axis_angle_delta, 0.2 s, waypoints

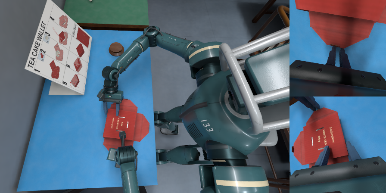R 465 -62 41, 1 65 -76, 99 -12 -9, 50. L 418 152 16, 21 2 -98, -96 18 -21, 12. Base. Camera 346 161 798, -6 -39 -92, -100 -1 7

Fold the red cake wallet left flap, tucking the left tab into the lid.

right position: -0.1 0.0 -0.8; rotation: -0.97 -0.15 0.16 0.6; gripper: 5.0
left position: -0.1 -0.4 0.2; rotation: -0.58 -0.36 0.73 7.5; gripper: 1.2
